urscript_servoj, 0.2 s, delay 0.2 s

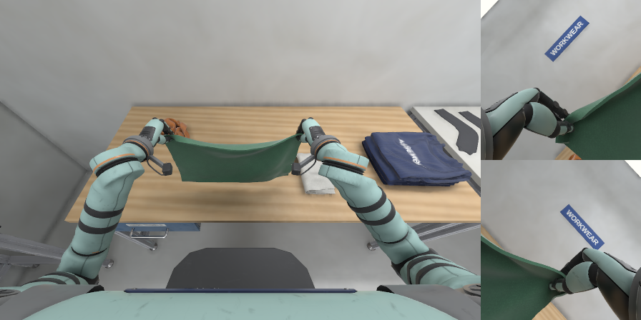R joints 14 33 -23 137 21 -85 65, 449 -176 1151, 58 5 -81, 81 7 59, 0, tips 14 31 106, 14 42 105, 2 39 106. L joints 7 26 -9 137 26 -79 48, 449 215 1152, 59 -5 -81, -81 7 -59, 1, tips 14 -28 106, 20 -42 105, 2 -41 106. Torso joints 405. Base. Head 0 53. Camera 71 0 1529, 60 0 -80, 0 -100 0
servoj([0.2496, 0.5725, -0.3930, 2.3933, 0.3607, -1.4873, 1.1305]) # right
rq_move(255) # right
set_thumb([0.014, 0.031, 0.106]) # right
set_index([0.014, 0.042, 0.105]) # right
set_middle([0.002, 0.039, 0.106]) # right
servoj([0.1256, 0.4560, -0.1651, 2.3981, 0.4615, -1.3817, 0.8418]) # left
rq_move(252) # left
set_thumb([0.014, -0.028, 0.106]) # left
set_index([0.020, -0.042, 0.105]) # left
set_middle([0.002, -0.041, 0.106]) # left
set_torso([0.405])
set_base([0.000, 0.000, 0.0000])
set_head([0.0004, 0.9197])

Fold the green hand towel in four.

servoj([0.2155, 0.5739, -0.3865, 2.4427, 0.3721, -1.5187, 1.1332]) # right
set_thumb([0.014, 0.051, 0.099]) # right
set_index([0.016, 0.030, 0.101]) # right
set_middle([0.004, 0.033, 0.102]) # right
servoj([0.0861, 0.4572, -0.1624, 2.4438, 0.4671, -1.4004, 0.8464]) # left
rq_move(255) # left
set_thumb([0.014, -0.048, 0.099]) # left
set_index([0.016, -0.030, 0.101]) # left
set_middle([0.004, -0.034, 0.102]) # left
